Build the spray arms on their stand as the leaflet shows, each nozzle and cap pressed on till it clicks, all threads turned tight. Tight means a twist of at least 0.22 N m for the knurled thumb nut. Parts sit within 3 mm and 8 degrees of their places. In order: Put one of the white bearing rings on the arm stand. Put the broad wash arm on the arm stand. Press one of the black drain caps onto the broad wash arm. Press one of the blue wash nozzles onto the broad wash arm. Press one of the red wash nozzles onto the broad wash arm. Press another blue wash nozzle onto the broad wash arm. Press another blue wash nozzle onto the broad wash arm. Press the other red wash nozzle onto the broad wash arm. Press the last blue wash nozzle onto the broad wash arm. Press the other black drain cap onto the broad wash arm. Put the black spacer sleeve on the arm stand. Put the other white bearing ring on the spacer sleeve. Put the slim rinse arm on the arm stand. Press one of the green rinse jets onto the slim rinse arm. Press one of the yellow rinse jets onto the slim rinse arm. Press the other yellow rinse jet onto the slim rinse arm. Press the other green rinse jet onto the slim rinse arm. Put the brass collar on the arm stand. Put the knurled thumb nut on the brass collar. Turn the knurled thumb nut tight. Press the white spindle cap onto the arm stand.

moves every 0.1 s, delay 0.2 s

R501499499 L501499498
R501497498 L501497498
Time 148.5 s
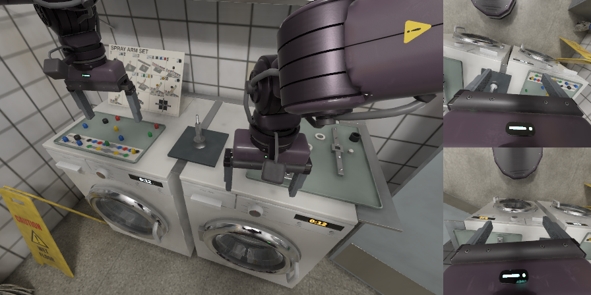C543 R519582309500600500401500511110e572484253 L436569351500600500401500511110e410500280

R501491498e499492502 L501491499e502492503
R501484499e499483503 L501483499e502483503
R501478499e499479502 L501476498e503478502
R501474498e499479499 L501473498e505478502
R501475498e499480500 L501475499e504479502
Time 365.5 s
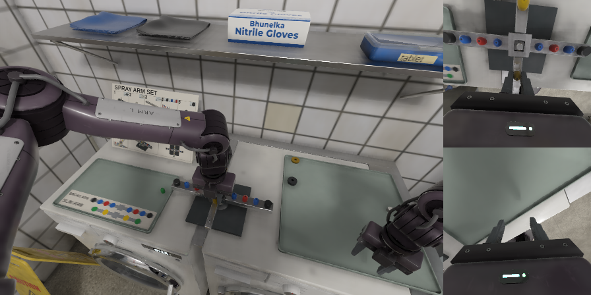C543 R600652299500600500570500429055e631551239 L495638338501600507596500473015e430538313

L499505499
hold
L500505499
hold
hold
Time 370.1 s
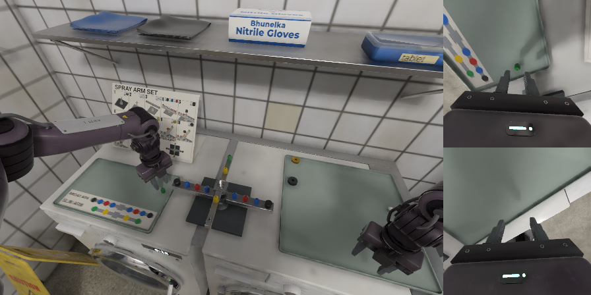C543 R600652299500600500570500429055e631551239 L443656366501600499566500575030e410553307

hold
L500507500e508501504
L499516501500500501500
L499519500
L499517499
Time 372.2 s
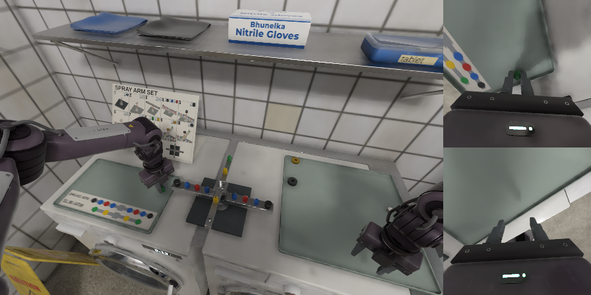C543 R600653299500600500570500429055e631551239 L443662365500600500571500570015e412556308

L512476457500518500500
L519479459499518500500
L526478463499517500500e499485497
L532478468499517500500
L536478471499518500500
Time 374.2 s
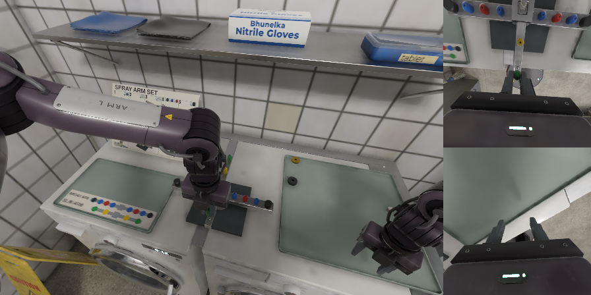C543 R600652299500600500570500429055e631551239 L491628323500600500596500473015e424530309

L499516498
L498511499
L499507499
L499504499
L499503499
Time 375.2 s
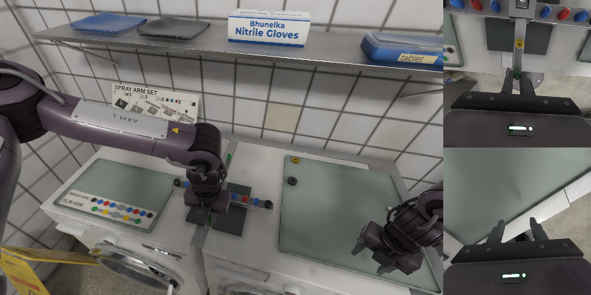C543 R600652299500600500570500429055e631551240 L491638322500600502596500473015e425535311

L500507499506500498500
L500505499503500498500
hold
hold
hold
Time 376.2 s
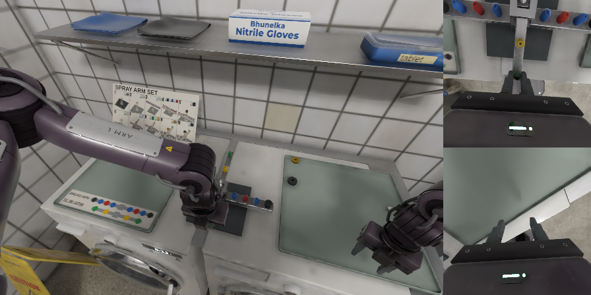C543 R600652299500600500570500429055e631551240 L491642323505598519596501473015e424538312

hold
L501506498
hold
hold
L501498499494500500500
L501491499489500501500
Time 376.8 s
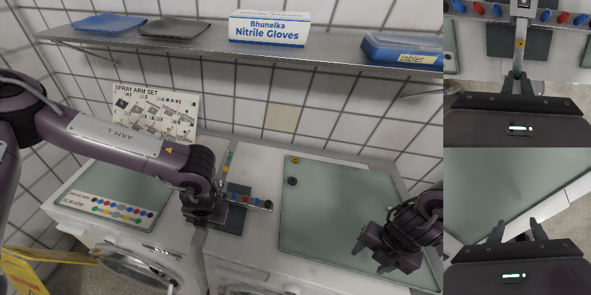C543 R600652299500600500570500429055e631551240 L491643323505598519596501473015e424538312

L501485499487500502500
L501482499488501503500
L500481500493501502500
L499481499
L498481499
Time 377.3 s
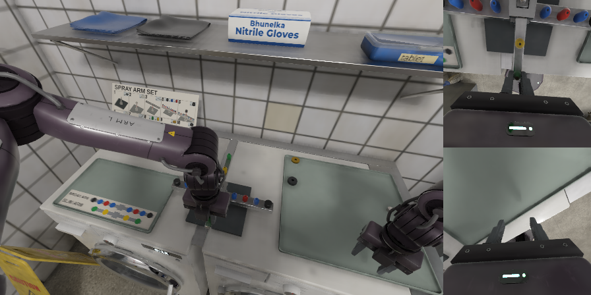C543 R600652299500600500570500429055e631551239 L491637322501600502596499473015e424536311

L498482498
L499489498
hold
hold
hold
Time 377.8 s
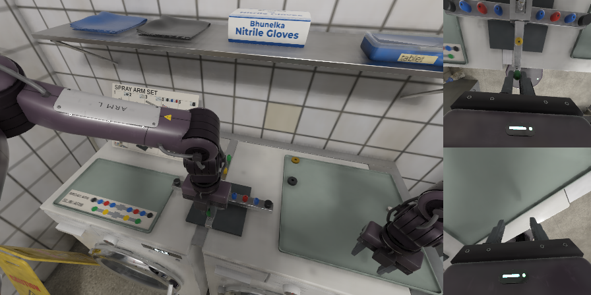C543 R600652299500600500570500429055e631551240 L491628322501600500596499473015e423531309

hold
L498500499
hold
hold
L499500499
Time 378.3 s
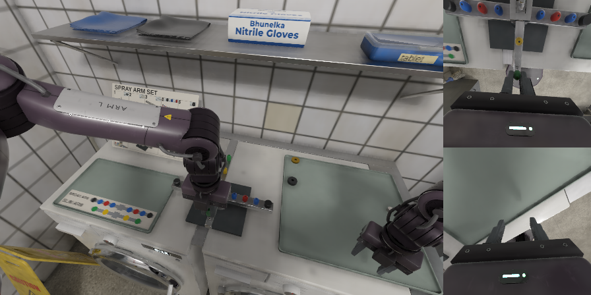C543 R600652299500600500570500429055e631551240 L491629322501600499596499473015e423531309

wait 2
L499504499
L499512499500500501500
L500515499
L500513499
L499510499
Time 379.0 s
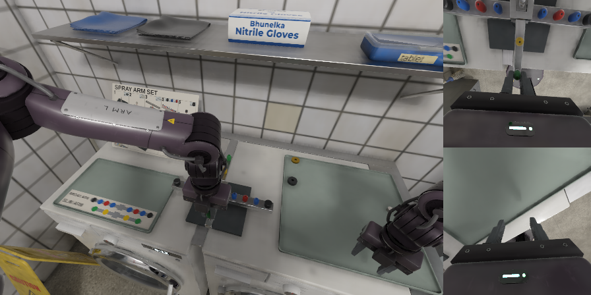C543 R600652299500600500570500429055e631551240 L491632322500600499596500473015e424533310

L499506499
L498504499
L498503499
L499506499502500499500
L499510499506500498500
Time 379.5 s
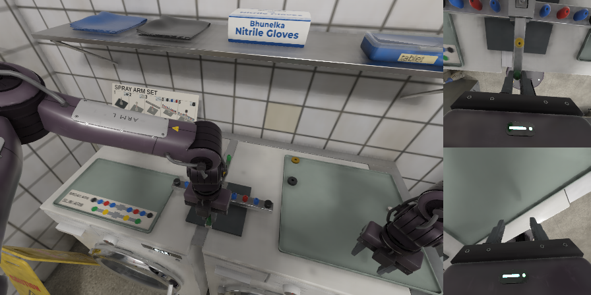C543 R600652299500600500570500429055e631551240 L491637322500600499596500473015e425536311

L499513498509500498500
L499514499509499497500
L500512499507500497500
L500508498504500498500
L501506498502500499500
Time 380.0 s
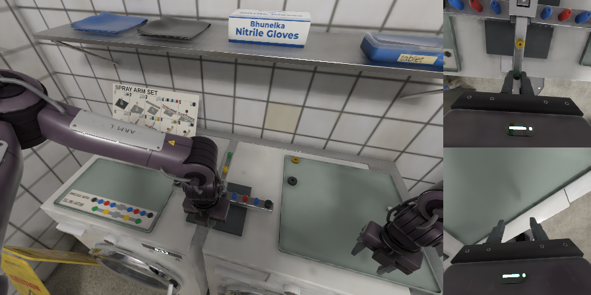C543 R600652299500600500570500429055e631551240 L491642323503599513596500473015e424538312

hold
hold
L500498498494501500500
L500491499489501501500
L500487499488500502500
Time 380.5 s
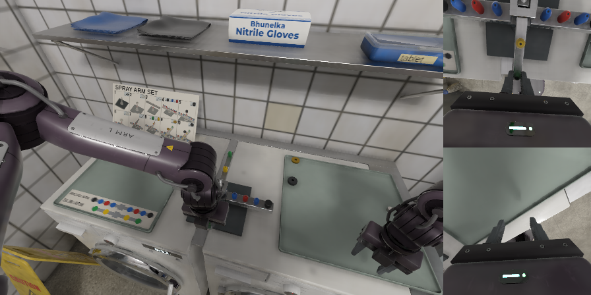C543 R600652299500600500570500429055e631551240 L491642323504599516596501473015e424539312

L500486500490500502515
L499490500494501501500
hold
hold
hold
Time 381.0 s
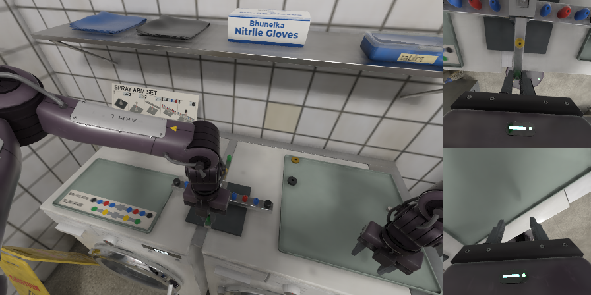C543 R600652299500600500570500429055e631551239 L491637322501600498596499472023e424537311

L499500499
R500499500500500500491 L499499497
R506500505501500498500 L496497490500499500500
R512500512503499497500 L491493482
R520501520504499496500 L480489476500498500500
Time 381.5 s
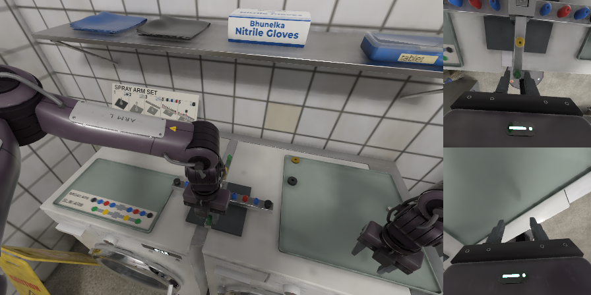C543 R601652299500600500570500429055e631551239 L491636322501600498596499472030e424537311

R527501526504499496500e499504511 L468486475
R531501529505499495500 L458487485500498500500e459492479
R532502530505499495500 L453490496500498500500e458495475
R532502531505499495500 L451497502500498500500e458502473
R532502531505499495500 L450505504e461508472
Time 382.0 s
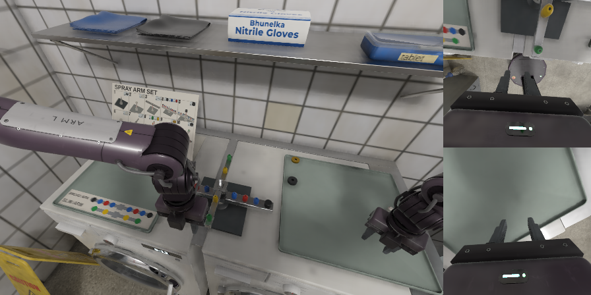C543 R615653313508599508571500430046e630552243 L475630312501600499597499476030e409533304

R533501532505499495500 L451511504500498500500e466512472
R533501531505499495500 L453515503
R532501531506499495500 L453518504500498500500
R532501531506499495500 L454520504500498501500
R532501530505499495500 L455521504500498501500
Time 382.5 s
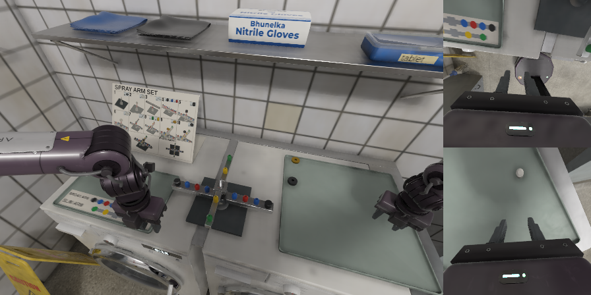C543 R633655331516597516573500431046e628552253 L449635314501600499598498479030e388538287

R532501531506499495500 L456522504500498500500
R531501531506498495500 L456522504500498500500e484520474
R529501528505499495500 L458521503501498500500e488519477
R523500521504499496500 L466517502
R516500514504499497500 L477511502501499501500
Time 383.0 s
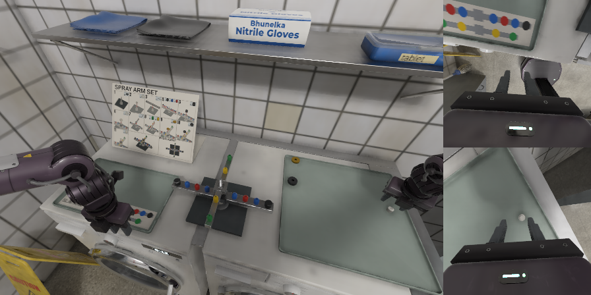C543 R651656348524594526575500434046e623554264 L425647317501600498599498483030e376548271

R508500506 L489505500500499501500
L497501499
R500499499
hold
hold
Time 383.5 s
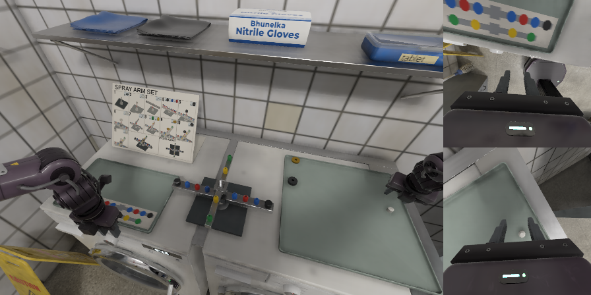C543 R657656354526592530575500434046e620557269 L417652318501600499599499484030e374552266

hold
R499499498 L501499499
hold
R499499498
L500499499
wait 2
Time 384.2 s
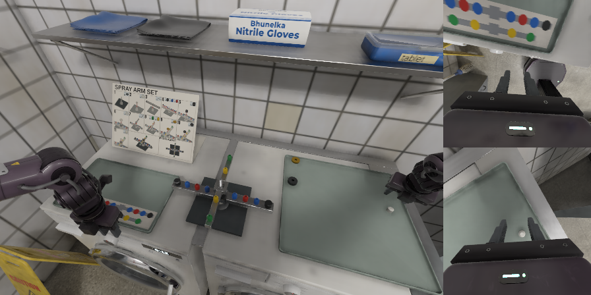C543 R657657354527591530575500434046e620557269 L417652318501600499599499484030e374552266

B500500504
B500500515
B500499530
B500499545
B501499556
B501499564
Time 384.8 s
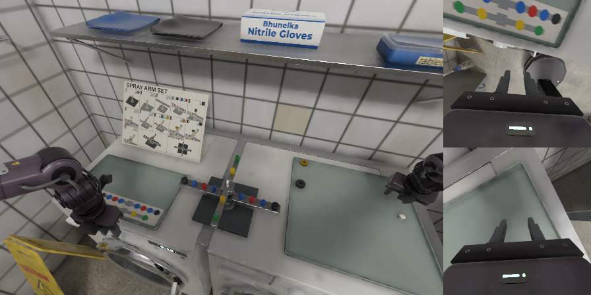C543 R657657354526592531575500434046e621557266 L417652318500600499599499484030e375552269

B500499568
B500499568
B501499564
B501499555
B500499543
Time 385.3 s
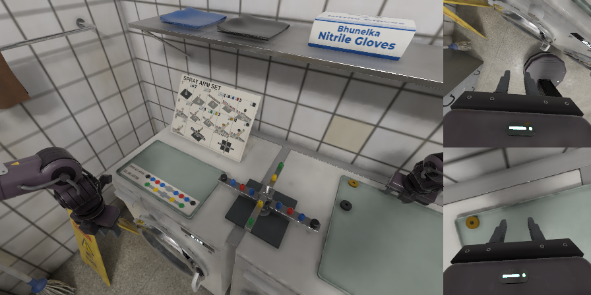C543 R657656354527592530575500434046e622557265 L417652318501600499599499484030e376552269

B500500529
B500500514
hold
hold
hold
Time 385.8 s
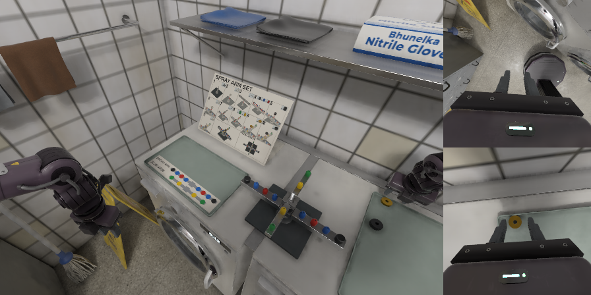C543 R657656354527591530575500434046e621557269 L417652318501600499599499484030e375552266

hold
hold
R497501501
R495504502
R495508502
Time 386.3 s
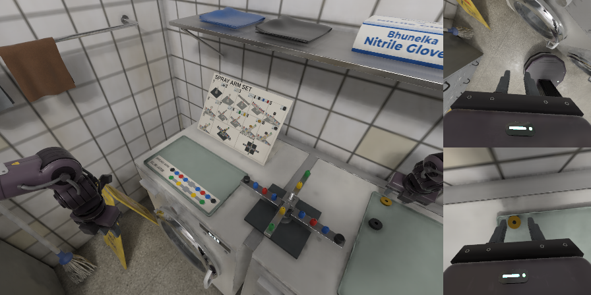C543 R657657354527591530575500434046e620557269 L417652318501600499599499484030e374552266

R496512502
R497515501
R499516499
R499512499
R500506499
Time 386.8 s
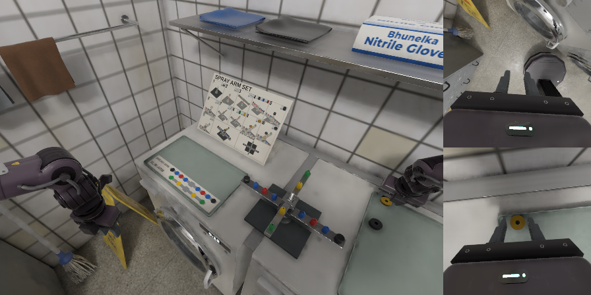C543 R655663355526592530575500434046e618560272 L417652318501600499599499484030e374552266

R499502499
R499500499
hold
R500499498500500499460
R500499498500500500460
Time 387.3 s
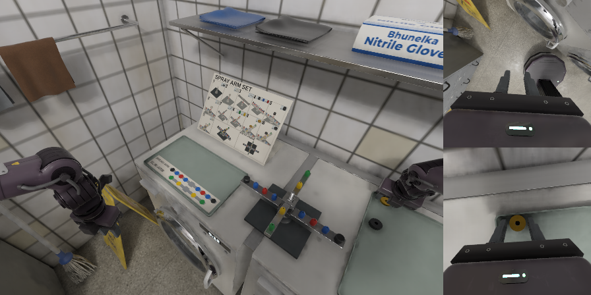C543 R655666356527591530575500434046e617563273 L417652318501600499599499484030e374552266

R500499499500500500460
hold
R499499499500500500464
hold
R499497498
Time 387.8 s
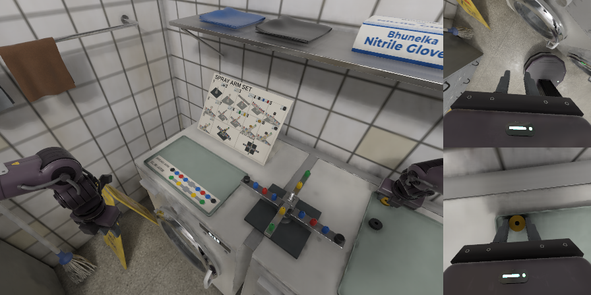C543 R655666356527591530575500434035e617563273 L417652318501600499599499484030e374552266

R498488498
R496476498501499500500
R484467497
R471463494500499500500
R460466493
R454473492499499500500
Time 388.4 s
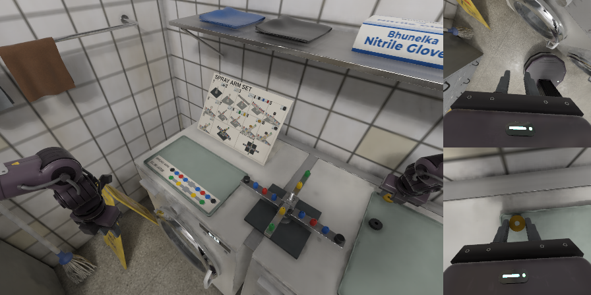C543 R652658355527591531576500435035e620557268 L417652318501600499599499484030e374552266

R450478492e501488498
R449480493500499500500e499488500
R449482492500499500500
R448484491500499501500
R448485491500499501500
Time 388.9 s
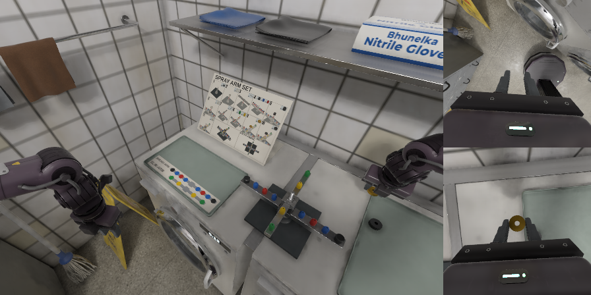C543 R627643351526591532577500436035e624549262 L417652318501600499599499484030e374552266

R449485492499499500500
R449484492499499500500e488491519
R448484492500499500500e486491521
R448485491500499500500e484491522
R449485491500499500500e480490525
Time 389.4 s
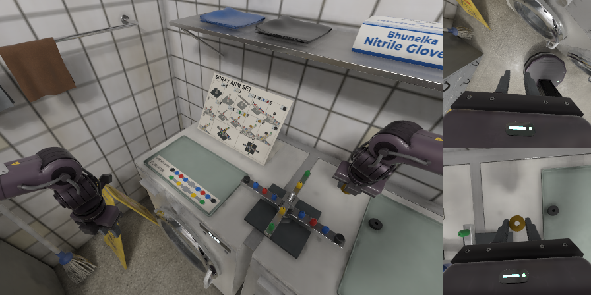C543 R599635347525591532578500438035e621546267 L417652318501600499599499484030e374552266

R449485492500498500500e474481527
R449486492e469473527
R451487491e464471526
R456490492499499500500e466477522
R470497494e477490515
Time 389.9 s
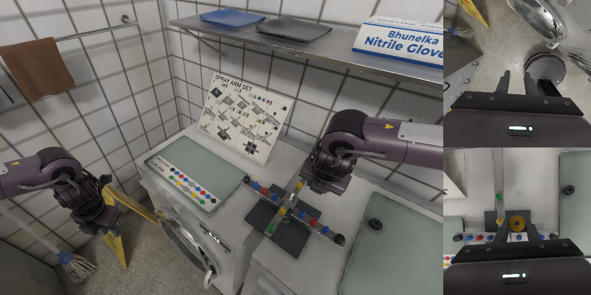C543 R571627343525591533580500440035e609536280 L417652318501600499599499484030e375552266

R485504496500499501500e488500509
R496505498
hold
hold
hold
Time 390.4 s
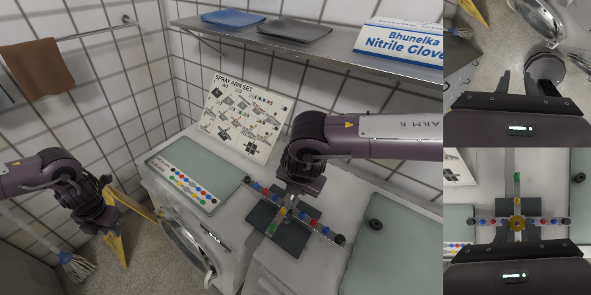C543 R557626341524591533581500441035e599531287 L418652318501600499599499484030e375552266

hold
hold
hold
R502499499
hold
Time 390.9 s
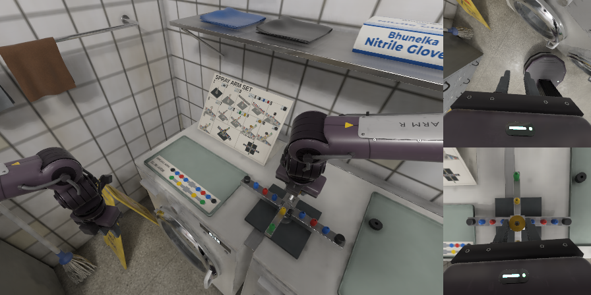C543 R557626341524591533581500441035e599531287 L417652318501600499599499484030e375552266

hold
hold
R500502498
R498504498
R499505498
R500504499
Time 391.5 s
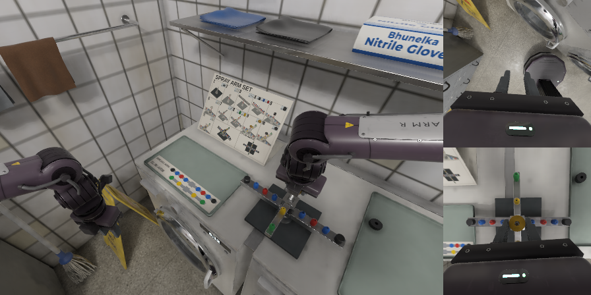C543 R557626341524591533581500441035e599531287 L417652318501600499599499484030e375552266

R501504499
R501505498
hold
hold
hold
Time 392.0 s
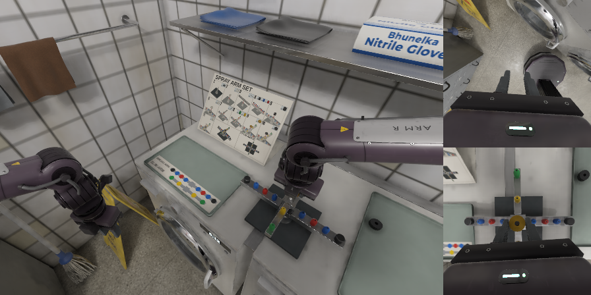C543 R556629341524591533581500441035e598533288 L417652318501600499599499484030e375552267

hold
R501506499
R501513499500500499500
R501516499
R501515499
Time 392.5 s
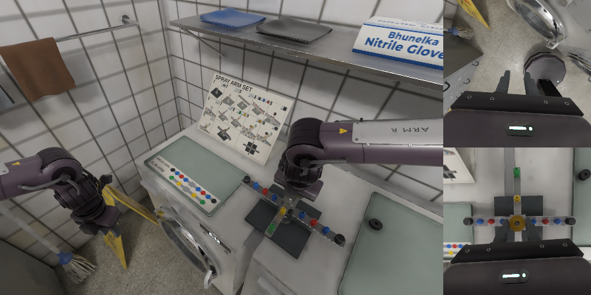C543 R556631341524591533581500441035e598533289 L417652318501600499599499484030e375552266

R501510499
R501505499500500501514
hold
hold
hold
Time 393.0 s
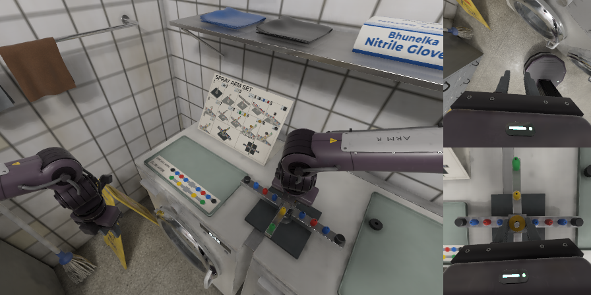C543 R556637341524591532581499441035e597537290 L417652318501600499599499484030e375552266

hold
hold
hold
hold
R501488498499496501500
R501476498498491502500
